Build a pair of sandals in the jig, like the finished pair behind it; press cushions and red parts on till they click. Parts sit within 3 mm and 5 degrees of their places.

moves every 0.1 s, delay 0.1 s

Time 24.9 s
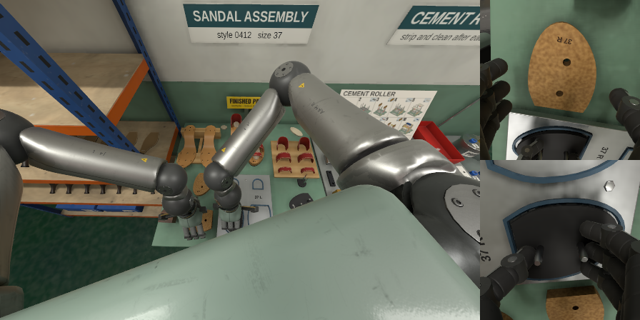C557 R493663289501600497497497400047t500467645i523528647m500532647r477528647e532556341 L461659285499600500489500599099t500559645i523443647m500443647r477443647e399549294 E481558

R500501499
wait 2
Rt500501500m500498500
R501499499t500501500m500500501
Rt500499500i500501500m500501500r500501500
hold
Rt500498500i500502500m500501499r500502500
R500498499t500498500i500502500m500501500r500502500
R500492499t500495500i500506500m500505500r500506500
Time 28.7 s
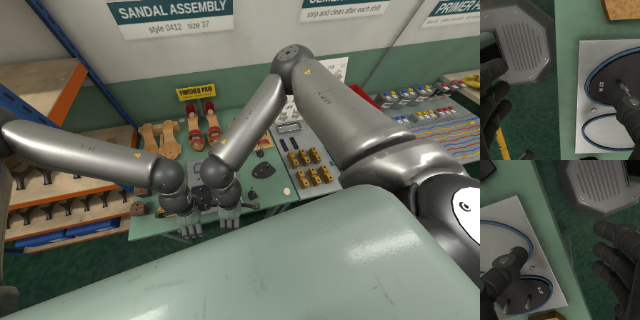C557 R492652290499600500498500400064t500458645i523540647m500540646r477540647e528548345 L460653286499600500489500599099t500559645i523443647m500443647r477443647e396545296 E481558

hold
hold
hold
hold
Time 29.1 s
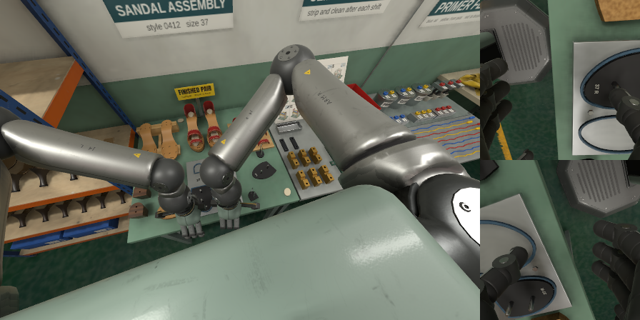C558 R493652289500600500497500400064t500458645i523540647m500540646r477540647e532548340 L461653284499600499489500599099t500559645i523443647m500443647r477443647e399545293 E481558

hold
hold
hold
hold
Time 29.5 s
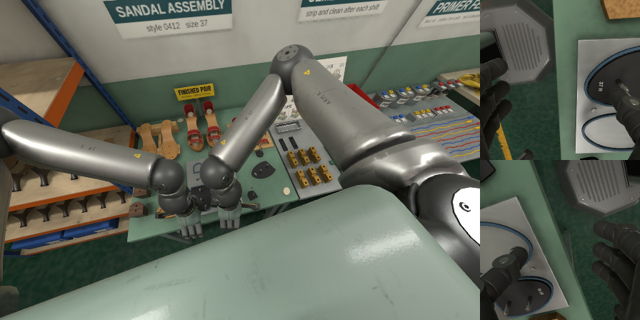C557 R493652289500600500498500400064t500458645i523540647m500540646r477540647e531548342 L461653285499600500489500599099t500559645i523443647m500443647r477443647e398545295 E481558

L495493502500499500500
L487486505500497500500
L474488510500494500500
L464494515500491500500
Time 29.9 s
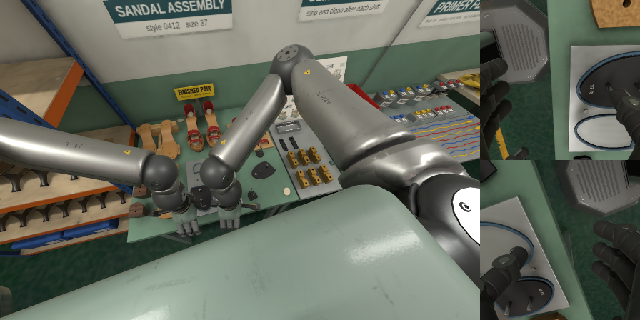C557 R493652289500600500498500400064t500458645i523540647m500540646r477540647e531548341 L456650286499600500486500599099t500559645i523443647m500443647r477443647e395542292 E481558

L458502518500490500500
L457507518500490500500
L460512517500491500500
L465516515500492500500e483504481
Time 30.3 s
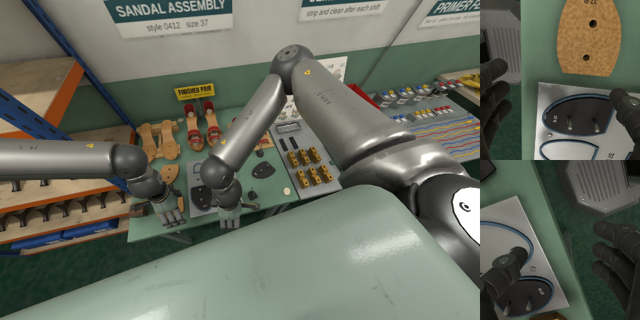C557 R493652289500600500498500400064t500458645i523540647m500540646r477540647e531548341 L439651295500600499471500596099t500559645i523443647m500443647r477443647e381540279 E481558

L476518510500494501500e491507490
L486516506500497501500
L494510502
L499502500501499500500
